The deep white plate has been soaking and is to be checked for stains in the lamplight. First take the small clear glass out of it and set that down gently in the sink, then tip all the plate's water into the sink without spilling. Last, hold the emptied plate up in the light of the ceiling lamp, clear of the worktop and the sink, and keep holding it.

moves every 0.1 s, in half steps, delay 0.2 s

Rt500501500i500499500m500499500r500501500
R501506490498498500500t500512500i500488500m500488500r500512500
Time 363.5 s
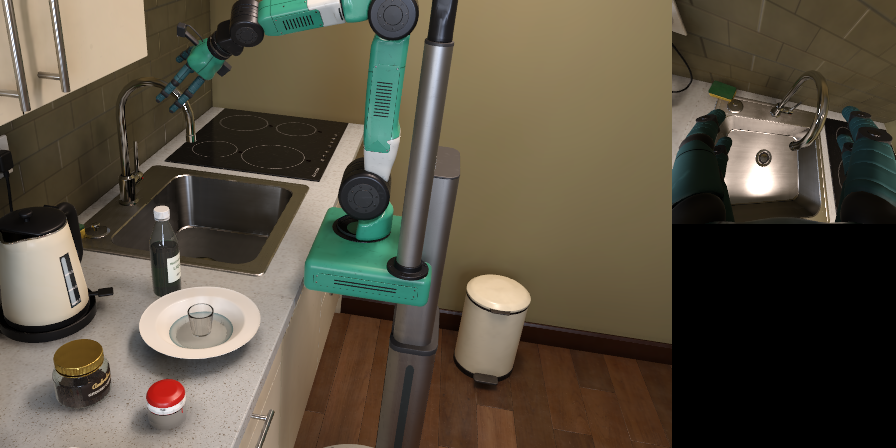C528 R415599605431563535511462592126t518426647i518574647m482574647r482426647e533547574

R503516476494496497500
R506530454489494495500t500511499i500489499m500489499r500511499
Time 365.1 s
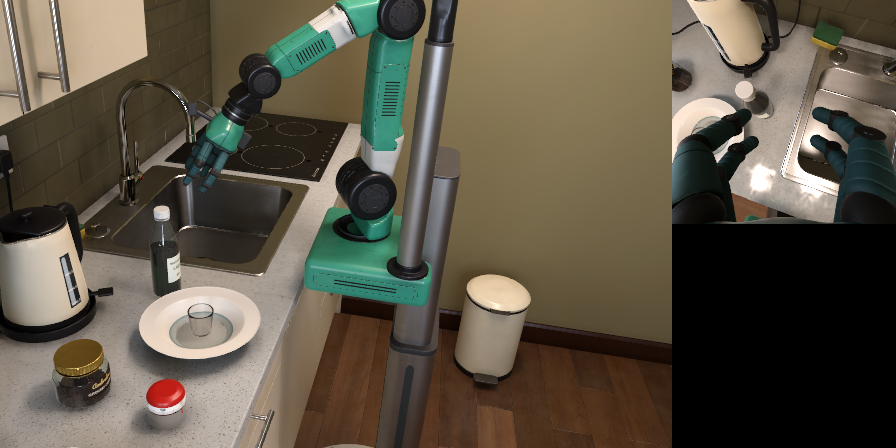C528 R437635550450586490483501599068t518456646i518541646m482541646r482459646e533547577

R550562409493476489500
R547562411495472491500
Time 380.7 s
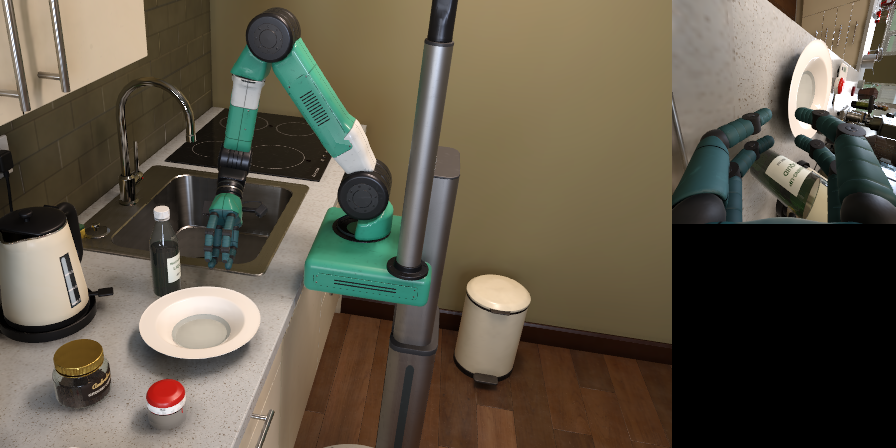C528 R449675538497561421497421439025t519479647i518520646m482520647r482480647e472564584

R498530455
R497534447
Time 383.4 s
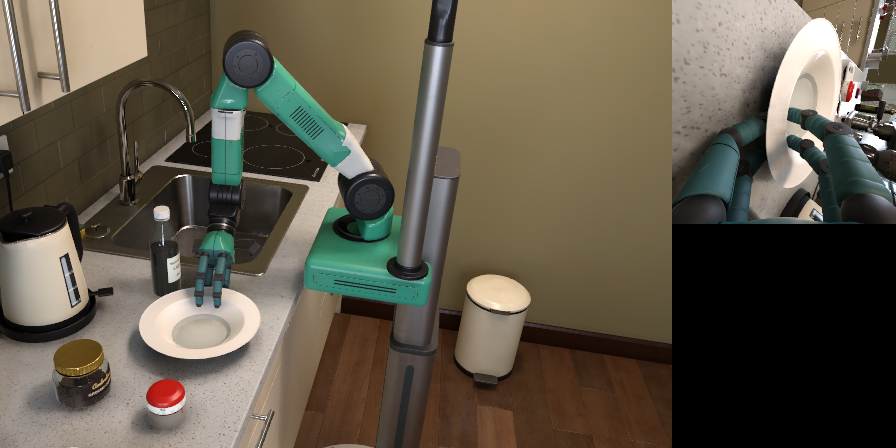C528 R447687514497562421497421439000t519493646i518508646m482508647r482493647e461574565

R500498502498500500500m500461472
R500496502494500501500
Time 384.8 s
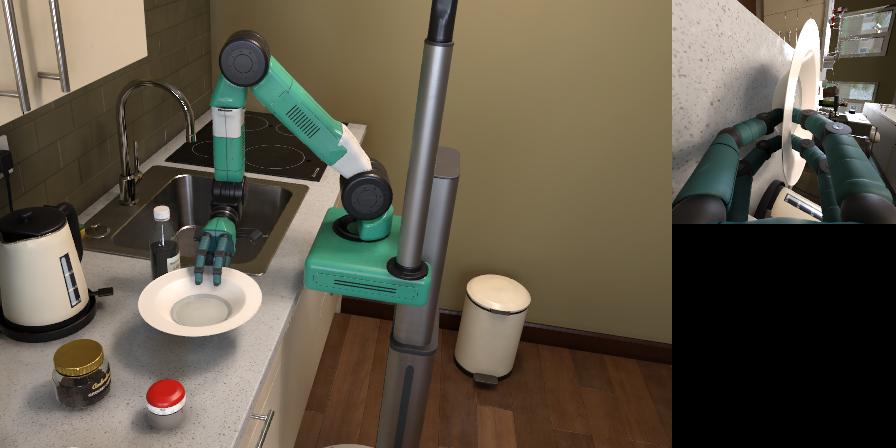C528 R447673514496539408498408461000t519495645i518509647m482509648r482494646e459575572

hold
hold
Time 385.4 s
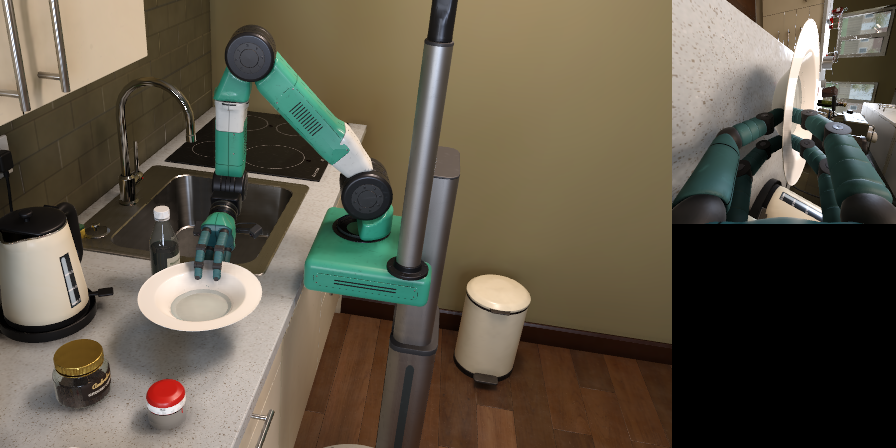C528 R447671514496539408498408461000t519495645i518509647m482509648r482494646e462572572

hold
R502496500496500500500
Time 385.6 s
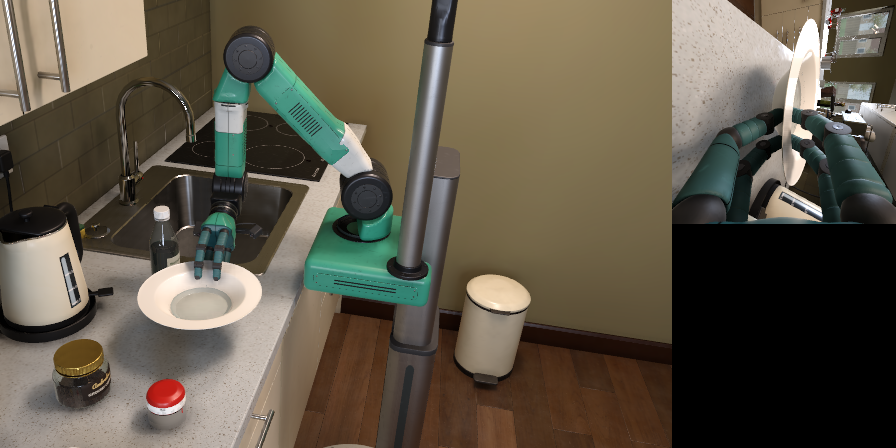C528 R447671514496538408499407462000t519495645i518509647m482509648r482494646e461573573

hold
R500498500
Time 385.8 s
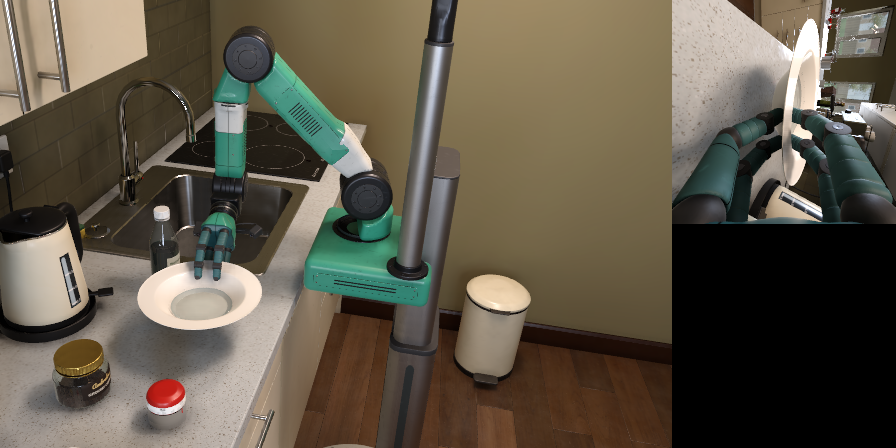C528 R447671514496538408499407462000t519495645i518509647m482509648r482494646e461573573

hold
R502496502
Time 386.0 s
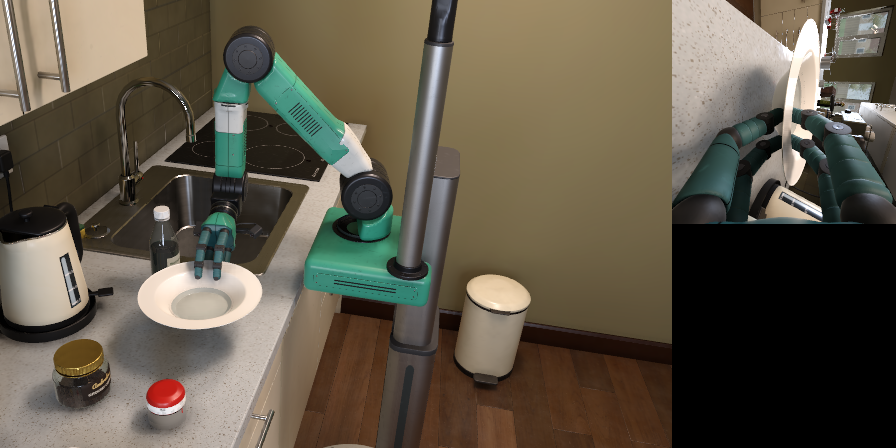C528 R447671514496538407498407462000t519495645i518509647m482509648r482494646e461573573

R509490511496496500500
R517484524496490500500
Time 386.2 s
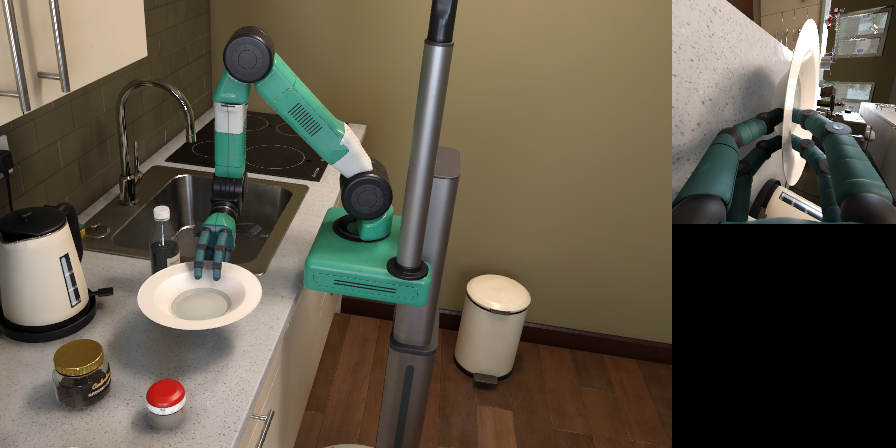C528 R447671514496538407498407462000t519495645i518509647m482509648r482494646e461573573

R527476540496484500500
R536468551498480500500
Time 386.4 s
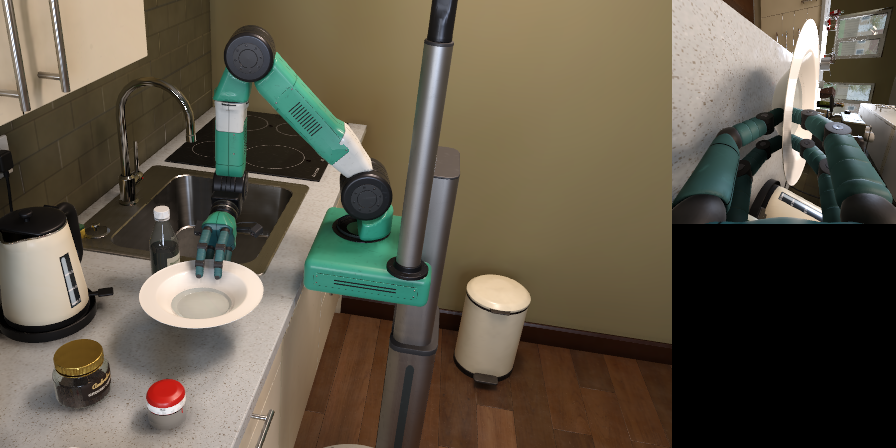C528 R448670515497537407499407463000t519495645i518509647m482509648r482494646e461572573

R544460564498478500500t499521488i500461470r500537474
R549458575498476500500m500457467
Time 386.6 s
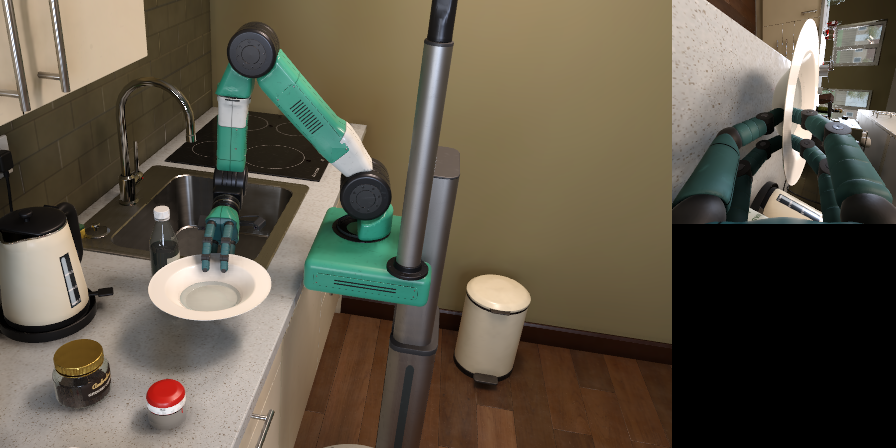C528 R451668520503537407501407463000t519495645i518509647m482509648r482494646e463571576

R548462587496480500500
R542470596
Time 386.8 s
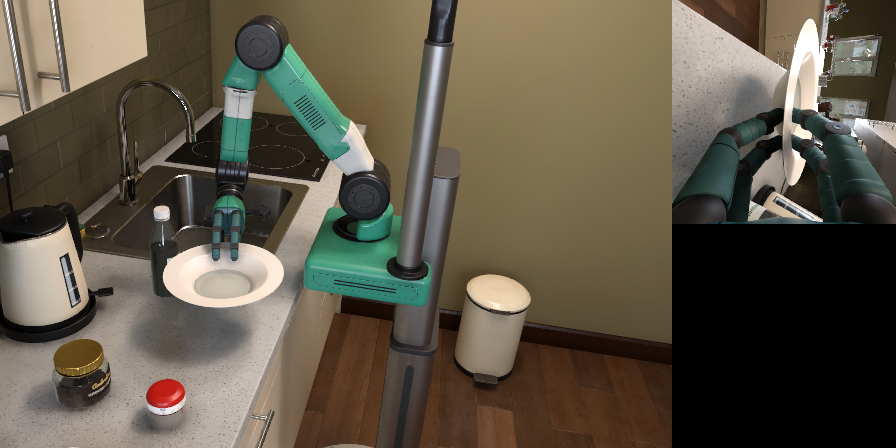C528 R456665526509538408503407462000t519495645i518509647m482509648r482494646e467568580

R537480603496502500500
R531490607496512500500
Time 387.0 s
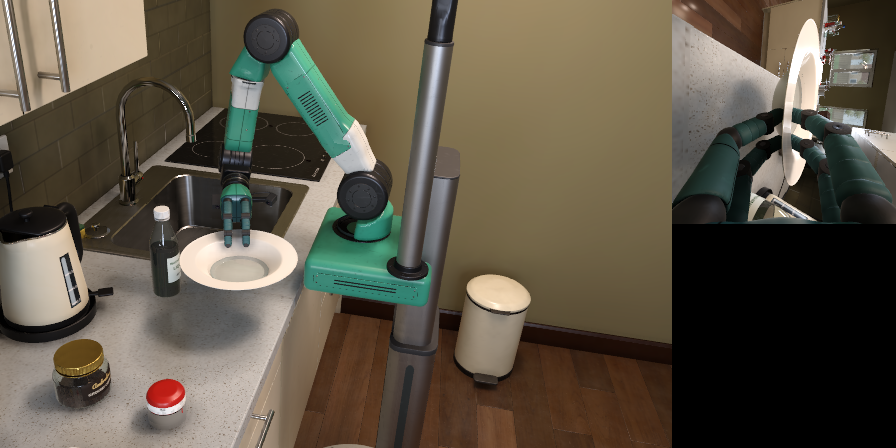C528 R460661534515538409506407463000t519495645i518508647m482509648r482494646e471565586

R521498607496520500500
R515506609496526500500
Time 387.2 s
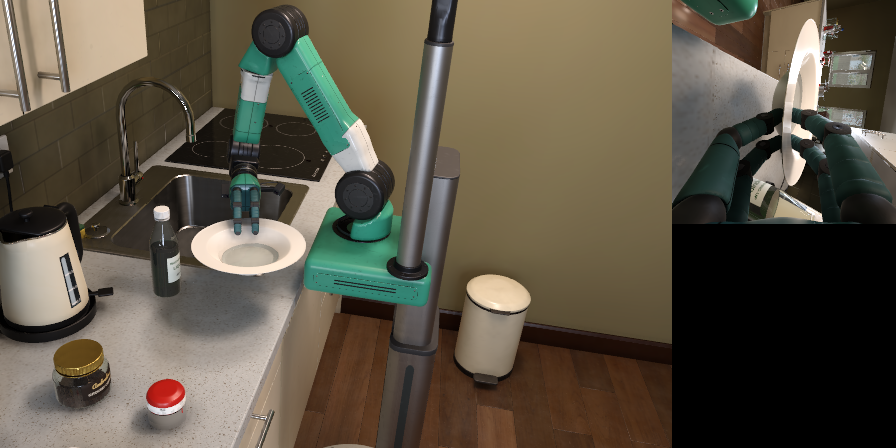C528 R464660545513538408505407463000t519495645i518508647m482509648r482494646e475564592

R508512610496532500500
R507514608498534500500
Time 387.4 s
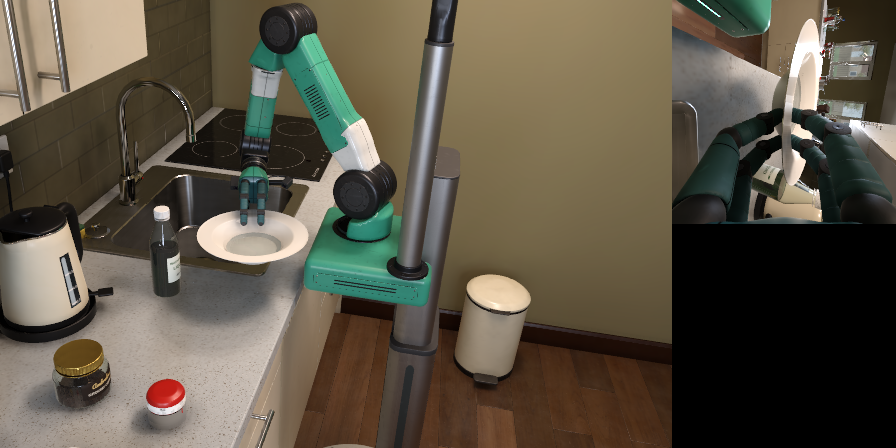C528 R465660555506537407503407463000t519495645i518508647m482509648r482494646e479564600

R505516607498536498500
R505518605496536498500
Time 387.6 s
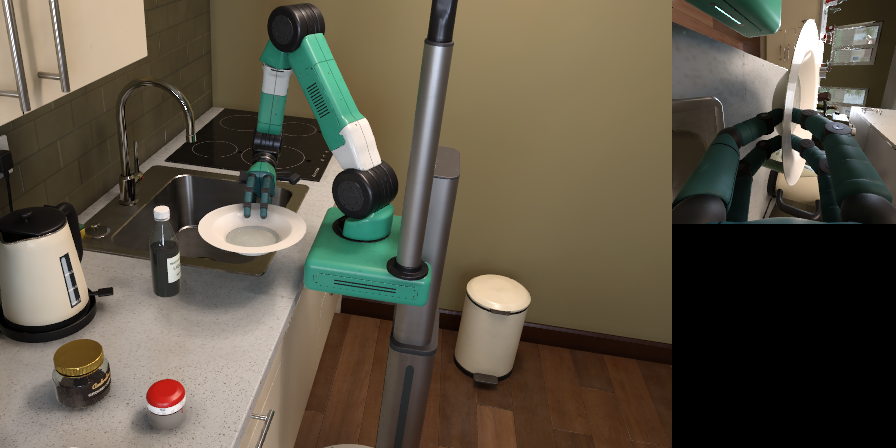C528 R466661566496537407499407463000t519495645i518508647m482509648r482494646e483565609

R507520608496538500500
R509522608496538500500
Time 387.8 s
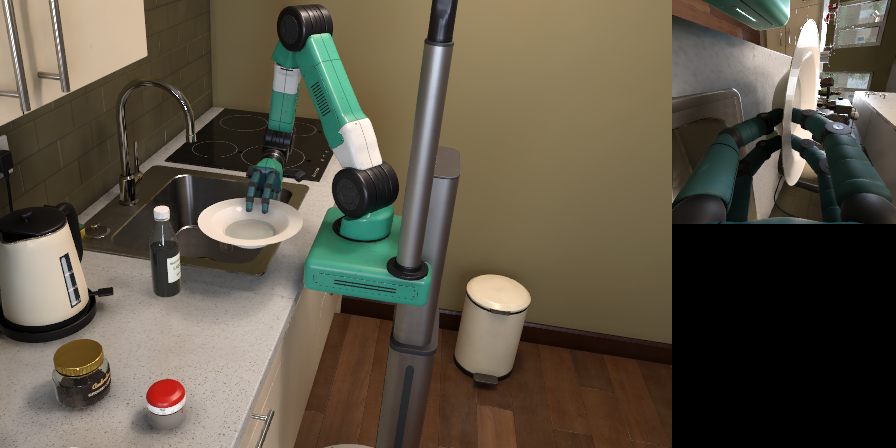C528 R466663576485538409494407463000t519495645i518508647m482509648r482494646e487566616

R509522606498540500500
R511522606498540500500
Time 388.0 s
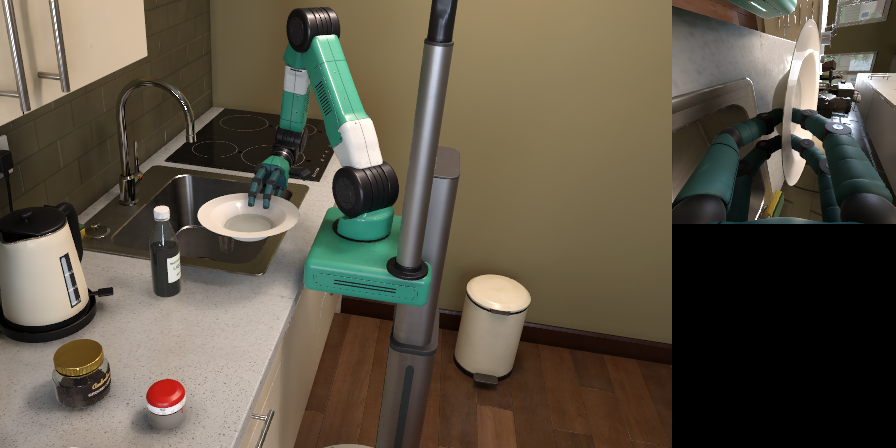C528 R466665586474537411489407464000t519495645i518508647m482509648r482494646e492568624

R515522605498538500500t500520489i500460469
R521524603498538500500
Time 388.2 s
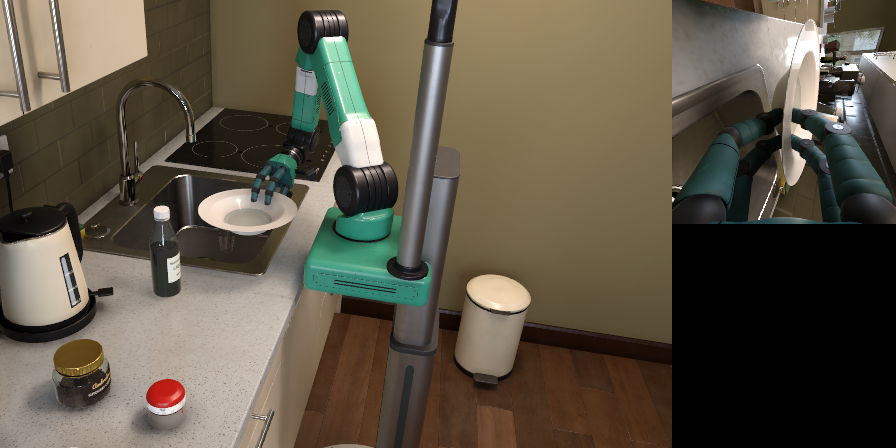C528 R466667597463538415484407466000t519495645i518508647m482509648r482494646e497570631

R524526600498536502500
R524526596498534502500
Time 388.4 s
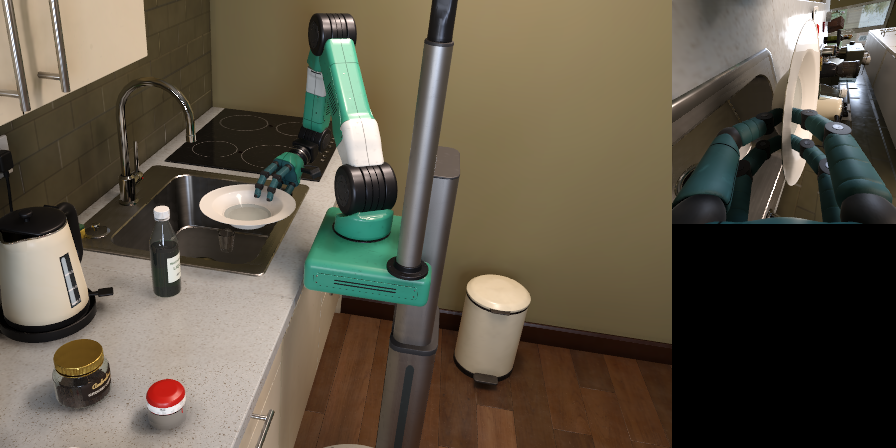C528 R468669607452538421480407468000t519495645i518508647m482509648r482494646e503572636

R522522583498530502500
R520518569498526502500m500457466r500537475
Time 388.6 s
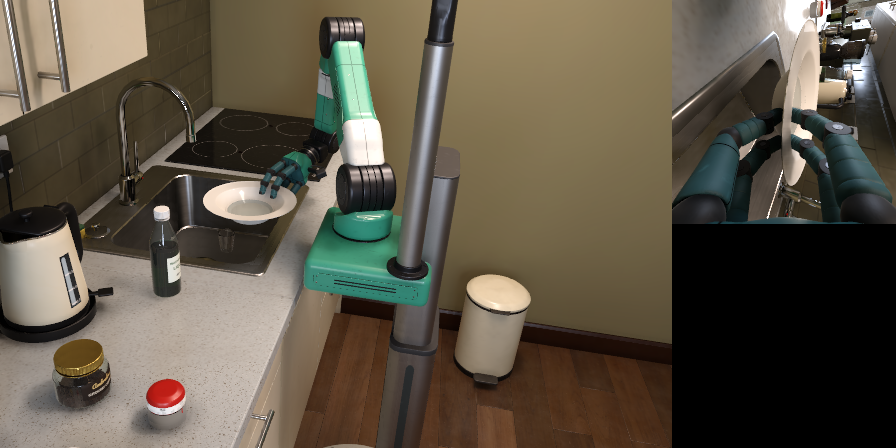C528 R470672617443538427476407470000t519495645i518508647m482509648r482493646e509575641

R514512548498520502500
R510508533498514502500
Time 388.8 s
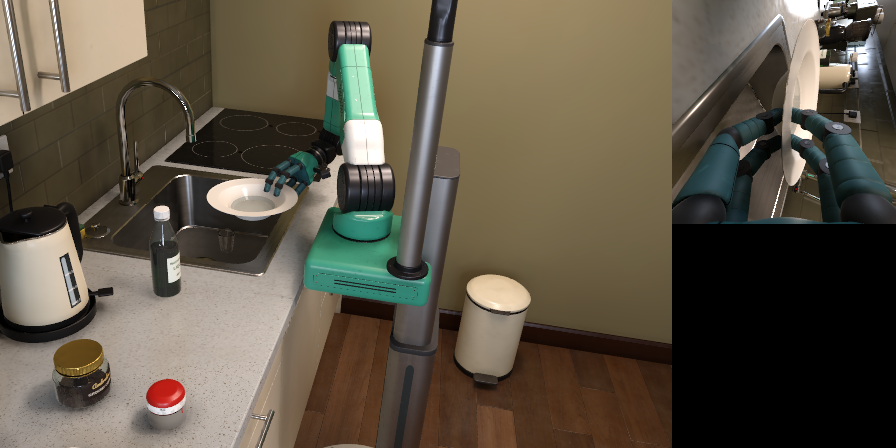C528 R471674625436538433473407473000t519495645i518508647m482509648r482493646e514578645

R506504517
hold
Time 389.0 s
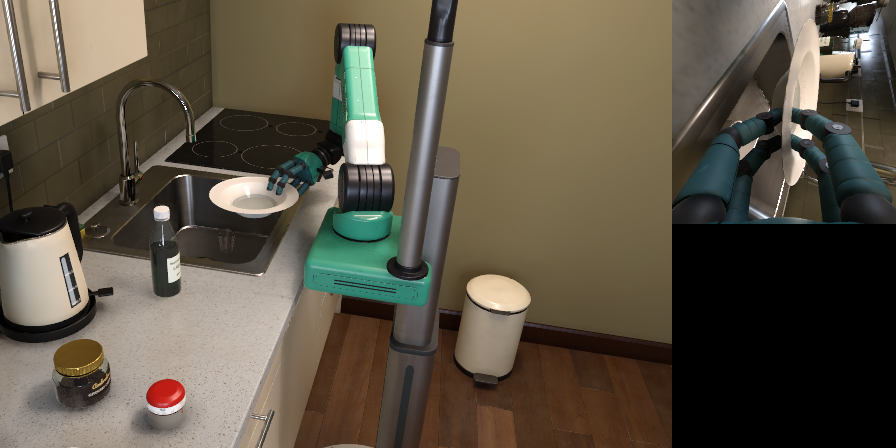C528 R473676629432538437472407475000t519495645i518508647m482509648r482493646e518579647

hold
hold
